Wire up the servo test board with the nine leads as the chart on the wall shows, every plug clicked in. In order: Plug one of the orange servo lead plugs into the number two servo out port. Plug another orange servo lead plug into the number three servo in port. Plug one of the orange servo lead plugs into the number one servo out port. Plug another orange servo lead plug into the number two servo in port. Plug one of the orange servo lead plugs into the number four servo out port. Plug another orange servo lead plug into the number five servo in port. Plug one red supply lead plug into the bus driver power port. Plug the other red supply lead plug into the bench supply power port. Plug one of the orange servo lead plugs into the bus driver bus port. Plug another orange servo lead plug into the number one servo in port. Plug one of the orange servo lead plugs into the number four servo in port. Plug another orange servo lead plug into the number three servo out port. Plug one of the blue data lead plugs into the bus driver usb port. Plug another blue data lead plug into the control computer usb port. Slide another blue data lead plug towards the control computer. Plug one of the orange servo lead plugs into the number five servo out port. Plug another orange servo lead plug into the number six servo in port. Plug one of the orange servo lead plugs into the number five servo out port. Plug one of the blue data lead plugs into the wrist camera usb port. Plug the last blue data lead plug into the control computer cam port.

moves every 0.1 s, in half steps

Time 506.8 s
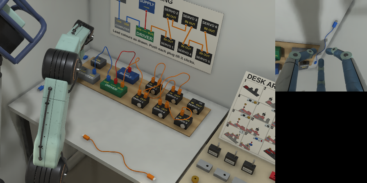C540 R435753594469589533433455559030t500477647i520511647m480511647e447679489

R476500493493464493500
R476502493494466491500
R476502493494466491500
R476502493493466489500
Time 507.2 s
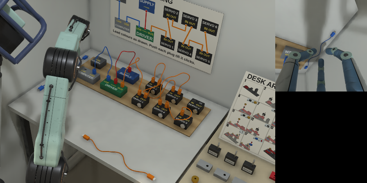C540 R430753592468593520417463541030t500477647i520511647m480511647e446681494

R475502494493466489500
R474504493494466487500
R476504493496466488500
R476504493497466486500
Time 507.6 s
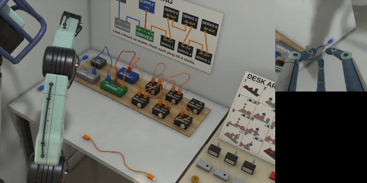C540 R425754590474596508406473519030t500477647i520511647m480511647e444684499

R475506494498466485500
R475508494498466485500
R476506493498468485500
R476506493500468484500
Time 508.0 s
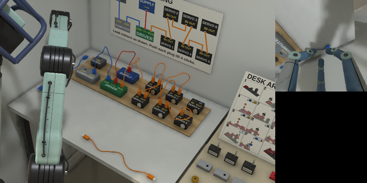C540 R420755588485599501401485495030t500477647i520511647m480511647e441685502

R475508494502466482500
R475510494502466482500
R476510493503468483500
R476510493505470484500
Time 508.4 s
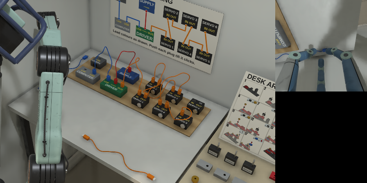C540 R415758587497600501404498471030t500477647i520511647m480511647e437686503

R478510494506468483500
R478512494506468483500
R478510494508468484500
R479512492510468483500
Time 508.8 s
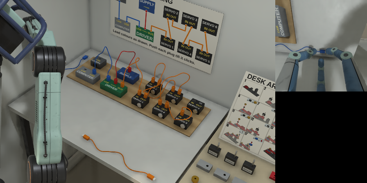C540 R411760586509599507415512449030t500477647i520511647m480511647e434685502

R481512493510470483500
R480514495512470484500
R480514495514470485500
R483514494514468485500
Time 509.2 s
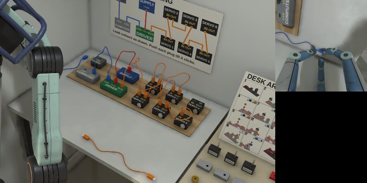C540 R407763585519596519431527433030t500477647i520511647m480511647e433683499

R483516494515468488500
R484518495515470488500
R484518495517470487500
R487518494519470488500
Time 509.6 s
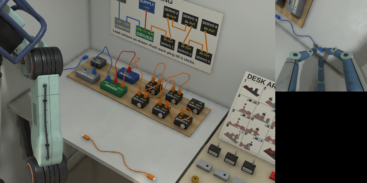C540 R403767585522591535451542423030t500477647i520511647m480511647e433681495

R489516495514474492500
R493508496508486495500
R498502499
hold
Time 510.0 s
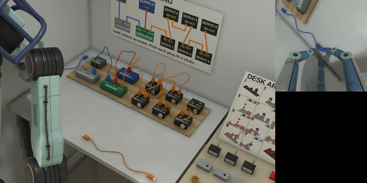C540 R402768584521588542460547422030t500477647i520511647m480511647e434680492

hold
R499510506496488502500
R496518510493476503500
R498522511491472504500
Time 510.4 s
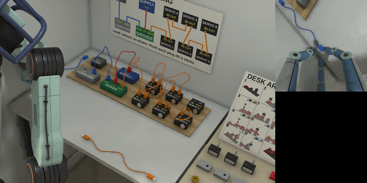C540 R402771585515590541468544416030t500477647i520511647m480511647e434680493

R498522508491472504500
R498522511491472504500
R498520511492472502500
R499514506495482501500
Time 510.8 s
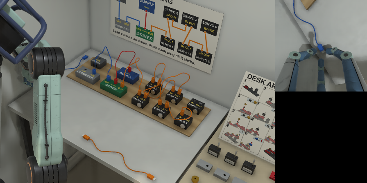C540 R401775588506593537486538408030t500477647i520511647m480511647e434681495

hold
hold
hold
R503512514500502500500
R506524529
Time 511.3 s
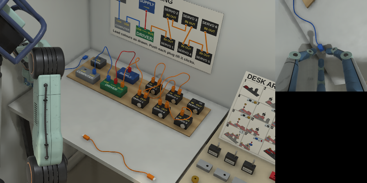C540 R401777588505593537486537408030t500477647i520511647m480511647e434682497

R506528536500502500500
R505528531500504500500
R503524518
R501520505
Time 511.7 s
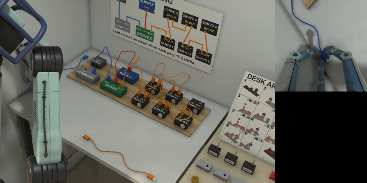C540 R402782595506593536484537408030t500477647i520511647m480511647e432685503

R500514500
R500510500
hold
hold
Ri492496501m508496501
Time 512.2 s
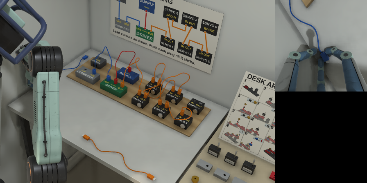C540 R402784595506593537484537409029t500477647i520510646m481510646e432686504

hold
Ri493498501
Ri500502501m501502501
Ri501504502m499504502
Ri502504502
Ri503504502m497504502
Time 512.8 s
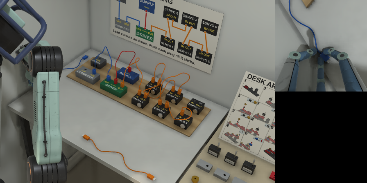C540 R402784595506593537484537409021t500477647i515507648m486507648e432686504

hold
hold
R514506485500502500500
R529506471500504500500
R537504462500506500500
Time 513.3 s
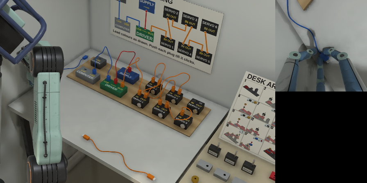C540 R405784592506593537483538409022t500477647i515507648m483506648e434684501

R539504463498506499500
R538504465498506499500i502503501
R534504467i499500501m500504501
R524504477498504499500i498499501m501504501
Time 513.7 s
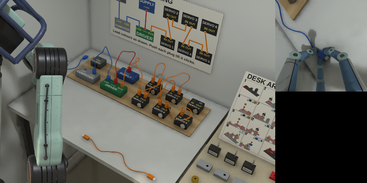C540 R412784585508593537479538410022t500477647i515508648m483507649e438681494

Ri496499501m502503501
R501504498i496499500m503502500
hold
hold
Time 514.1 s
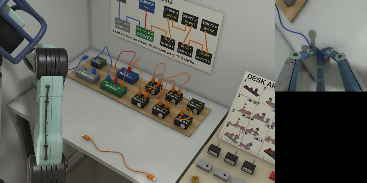C540 R414784583508593536478537410021t500477647i513506649m483506649e438680494

Ri498500500m502502500
Ri499500500m500501500
Rt500499500i501501500m499501500
Rt500496500i503502500m497502500
Ri505503500m496503500
Rt500501500
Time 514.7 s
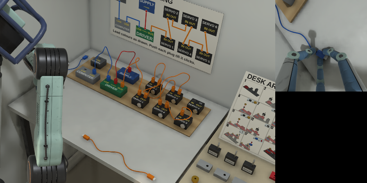C540 R414784583509593536478537410025t500474647i514506648m482507648e438681494

Rt500504500m496503501
Ri504503501m496503501
Ri504503501m496503501
Ri504504501m495504501
Ri504504502m495504502
hold
Ri504503502m496504502
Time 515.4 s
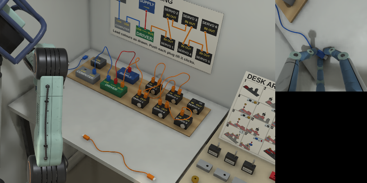C540 R414784584508593536478537410026t500478647i517508648m479508648e438681494

Ri504503502m496504502
hold
Ri504504502
Rm496504502
hold
hold
Rm496504502
hold
hold
Rm496505502
hold
Ri504504502
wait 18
Rm495505502
hold
hold
hold
hold
hold
hold
hold
hold
R501504498
Rm495506502
R501500498i503504502
R501494498m496505502
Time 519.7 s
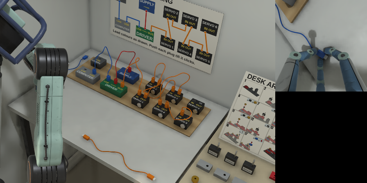C540 R414783583508593536478537410029t500478647i518510650m477511649e438680493

R501486498m497504501
R503470499495500501500i499499499m500501500
R504462500489502503500i502500497m503498498
R504472500488516504500i500499497m505497497
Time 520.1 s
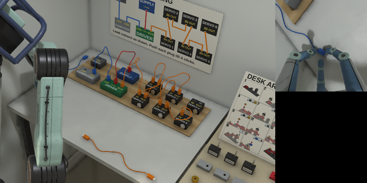C540 R414778583508594532477533409032t500478647i519511649m475514650e439680492

R503484499489530503500m505497497
R503490499492536502500i499499499m504498498
R504494500493536503500
R505494499492536505500
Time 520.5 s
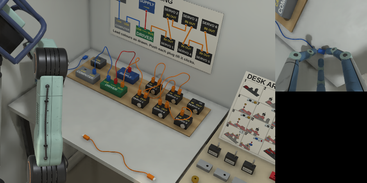C540 R415775583512596524455527415029t500478647i519511647m480511647e438681494

R505494499492536505500i499500499
R504494500492536505500
R507494500492538505500
R507494500492538505500
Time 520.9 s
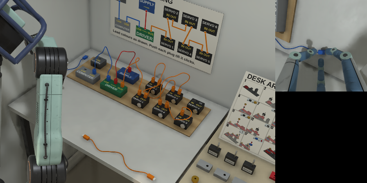C540 R417774582513598515432520430028t500478647i518511647m481511647e437682497

R507494500494536506500
R505496499496536507500
R507494497496536507500
R508494498495536509500
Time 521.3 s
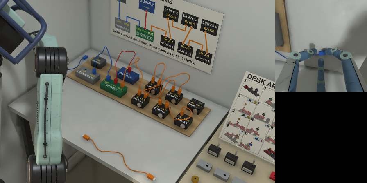C540 R418773581511599508414514450028t500478647i518511646m481511647e437683499

R507494500496536507500
R507496500498538503500
R505494499499538502500
R507494497500538500500
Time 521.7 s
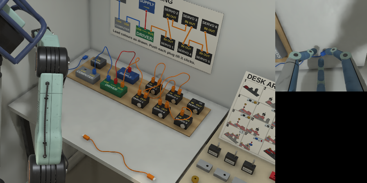C540 R419771581509600503403509476028t500478647i518511646m481511647e437684500

R505496499500536500500
R507496500500538500500
R507494500498538499500
R504494500498538499500
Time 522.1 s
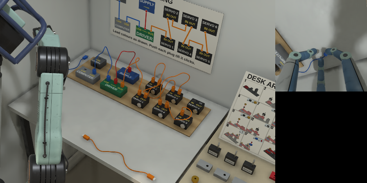C540 R421770581510600500401510504028t500478647i518511646m481511647e437684501

R503496499500538500500
R504496500500536500500
R504496500500536500500
R504496500500538500500
